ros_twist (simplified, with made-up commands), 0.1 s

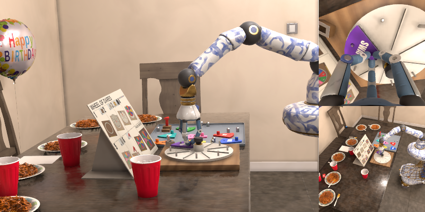R 607 224 825, 2 -2 -100, -70 71 -3, 7, tips 0 -12 145, 10 5 145, -10 5 146. Base. Camera 403 2193 1292, 16 -97 -16, -99 -15 -5

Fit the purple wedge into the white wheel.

twist: {linear: {x: -0.002, y: 0.003, z: -0.013}, angular: {x: 0.00, y: 0.00, z: 0.00}}
gripper: {position: 0.010}
thumb: {thumb_x: 0.000, thumb_y: 0.000, thumb_z: 0.000}
index: {index_x: 0.000, index_y: 0.000, index_z: 0.000}
middle: {middle_x: 0.000, middle_y: 0.000, middle_z: 0.000}
cmd_vel: {linear: {x: 0.000, y: 0.000}, angular: {z: 0.00}}
